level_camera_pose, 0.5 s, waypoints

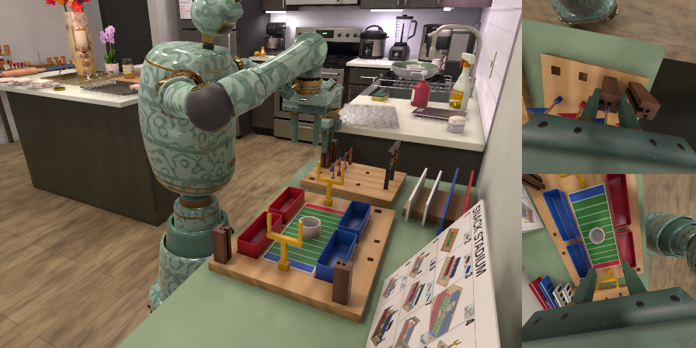R 111 294 866, 1 100 0, -89 0 46, 46. L 244 463 1257, 0 100 0, 51 0 86, 30. Base. Camera 566, 0 41 91, 100 0 0
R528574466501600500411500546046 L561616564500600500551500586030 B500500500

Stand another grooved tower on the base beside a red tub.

L559606561500600500551500586020
